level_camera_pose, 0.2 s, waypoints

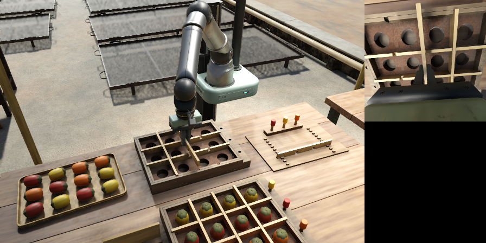R 5 720 852, 1 100 -3, -94 0 -34, 7. Base. Camera 802, -1 59 81, 100 1 0
R501680463501600497406500466007 B500500500

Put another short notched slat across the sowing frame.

R501682463501600497406499465000
